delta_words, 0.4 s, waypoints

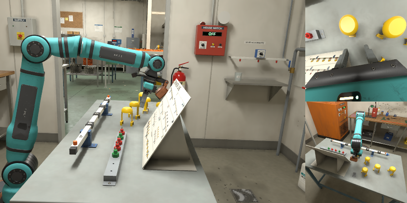R -41 331 1284, -27 96 -5, -6 3 100, 48. Camera 446, 1 24 97, 100 -4 0

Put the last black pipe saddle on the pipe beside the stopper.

R right 163 down 64 away 37 tipaway 1 ccw 7 tipleft 2
